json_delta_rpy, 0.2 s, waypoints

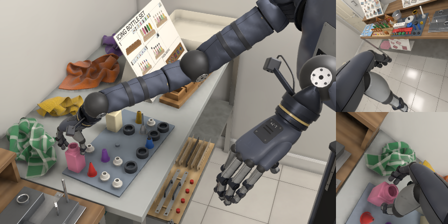R 702 -396 96, 0 0 -100, 60 -80 0, 52, tips 15 13 124, 23 80 126, 6 80 125, -10 40 66, -22 39 59. L 498 201 437, 0 0 -100, -100 0 0, 96, tips 15 12 123, 21 -106 124, 4 -106 125, -13 -107 122, -28 -104 102. Camera 856 610 997, -34 -71 -62, -90 44 0

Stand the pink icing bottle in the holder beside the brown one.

{"right": {"position": {"x": -0.4, "y": -0.7, "z": -11.5}, "rotation": {"roll": 0.0, "pitch": -0.1, "yaw": 0.0}, "grip": 0.46, "thumb": {"thumb_x": 0.0, "thumb_y": 4.1, "thumb_z": 0.0}, "index": {"index_x": 0.0, "index_y": -5.2, "index_z": 0.0}, "middle": {"middle_x": 0.0, "middle_y": -5.1, "middle_z": 0.0}, "ring": {"ring_x": 0.0, "ring_y": -0.1, "ring_z": 0.1}, "little": {"little_x": 0.2, "little_y": 0.0, "little_z": 0.0}}, "left": {"position": {"x": -0.2, "y": -0.1, "z": 0.1}, "rotation": {"roll": 0.0, "pitch": 0.0, "yaw": 0.1}}}
